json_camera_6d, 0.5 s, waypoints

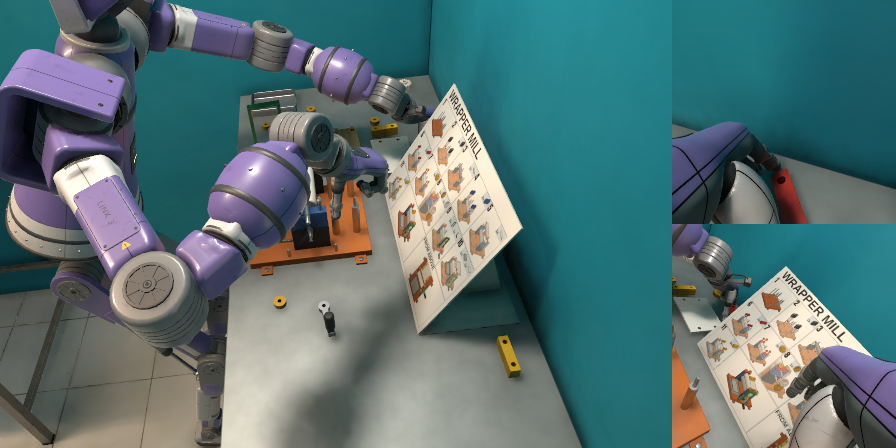R 43 -43 945, 8 70 71, 81 -46 36, 61, tips 15 -6 125, 15 99 126, 6 43 74, -10 40 66. L 251 -196 1376, 31 79 53, -62 59 -52, 70, tips 15 12 123, 15 -102 125, 6 -44 74, -10 -41 66. Base. Camera 878, -7 -70 -71
{"right": {"position": [0.043, -0.043, 0.945], "rotation": [-0.577, -0.553, 0.601, 0.814, -0.457, 0.360], "gripper": 0.061, "thumb": [0.015, -0.006, 0.125], "index": [0.015, 0.099, 0.126], "middle": [0.006, 0.043, 0.074], "ring": [-0.010, 0.040, 0.066]}, "left": {"position": [0.251, -0.196, 1.376], "rotation": [0.723, 0.165, -0.671, -0.618, 0.589, -0.521], "gripper": 0.070, "thumb": [0.015, 0.012, 0.123], "index": [0.015, -0.102, 0.125], "middle": [0.006, -0.044, 0.074], "ring": [-0.010, -0.041, 0.066]}, "base": [0.000, 0.000, 0.000]}

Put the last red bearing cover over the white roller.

{"right": {"position": [0.043, -0.043, 0.945], "rotation": [-0.576, -0.553, 0.601, 0.814, -0.457, 0.360], "gripper": 0.061, "thumb": [0.015, -0.005, 0.125], "index": [0.015, 0.099, 0.126], "middle": [0.006, 0.043, 0.074], "ring": [-0.010, 0.040, 0.066]}, "left": {"position": [0.251, -0.196, 1.375], "rotation": [0.723, 0.164, -0.671, -0.618, 0.589, -0.521], "gripper": 0.054, "thumb": [0.015, 0.000, 0.125], "index": [0.015, -0.093, 0.126], "middle": [0.006, -0.044, 0.075], "ring": [-0.010, -0.040, 0.067]}, "base": [0.000, 0.000, 0.000]}
